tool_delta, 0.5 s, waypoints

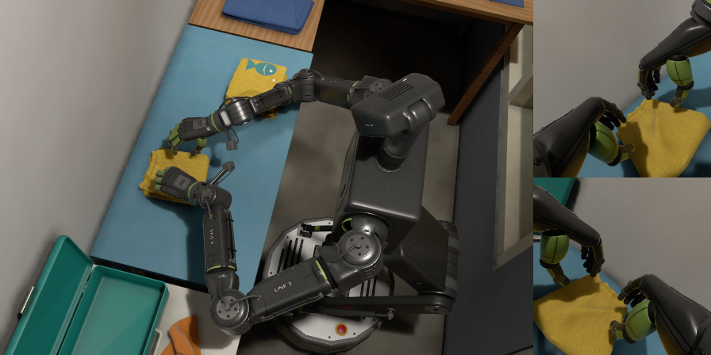R -149 1375 792, -31 94 -14, -95 -31 -4, 39, tips 15 20 124, 21 74 126, 4 74 126, -13 74 121, -28 76 109. L -168 1374 686, -23 93 28, 82 34 -46, 38, tips 15 -20 124, 21 -74 126, 4 -73 126, -12 -74 122, -28 -76 109. Base. Camera 2234, 6 89 46, 100 -7 0

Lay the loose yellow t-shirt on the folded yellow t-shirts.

R512436516502501504501t500501500i500499500m500500500r500500500l500500500 L516565515498501496501t500500500i500500500m500500500r500500500l500500500 B500500500
